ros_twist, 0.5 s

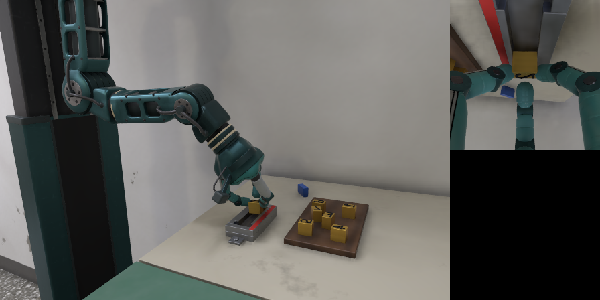R 356 170 875, -5 56 -82, -95 22 21, 16, tips 0 -22 152, 18 11 152, -5 3 146. Camera 745 -367 1129, -64 73 -22, 76 65 -4

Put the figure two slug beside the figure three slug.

twist: {linear: {x: 0.006, y: 0.010, z: -0.016}, angular: {x: -0.03, y: 0.13, z: 0.00}}
gripper: {position: 0.001}
thumb: {thumb_x: 0.000, thumb_y: -0.014, thumb_z: 0.005}
index: {index_x: 0.017, index_y: 0.011, index_z: 0.009}
middle: {middle_x: 0.000, middle_y: 0.000, middle_z: 0.000}
